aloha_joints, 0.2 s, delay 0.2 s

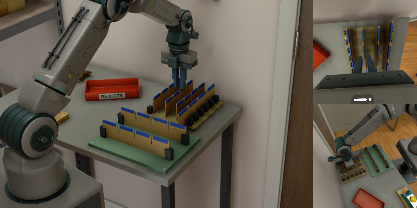R joints 0 44 7 79 -6 57 -3, 663 43 81, 0 0 -100, 19 -98 0, 14. Torso joints 474. Base. Camera -489 -968 869, 62 61 -49, 68 -73 -4
[0.003, 0.763, 0.118, 1.380, -0.097, 1.002, -0.051, 0.13, 0.474, 0.000, 0.000, 0.000]

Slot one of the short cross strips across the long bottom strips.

[0.003, 0.763, 0.117, 1.387, -0.096, 0.992, -0.049, 0.13, 0.474, 0.000, 0.000, 0.000]
